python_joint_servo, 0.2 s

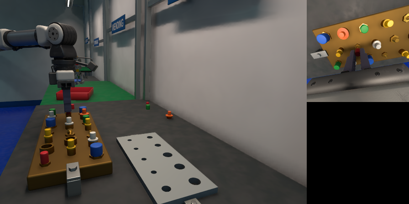R joints -95 98 75 138 73 93 138, 524 127 84, 1 -1 -100, -4 -100 1, 14. Torso joints 584. Base. Camera 492 -553 256, 44 87 -23, 90 -44 3
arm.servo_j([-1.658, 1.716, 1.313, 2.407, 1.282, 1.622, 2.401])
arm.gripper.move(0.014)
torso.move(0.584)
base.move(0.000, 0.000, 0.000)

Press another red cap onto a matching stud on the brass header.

arm.servo_j([-1.659, 1.715, 1.311, 2.408, 1.283, 1.624, 2.409])
arm.gripper.move(0.000)
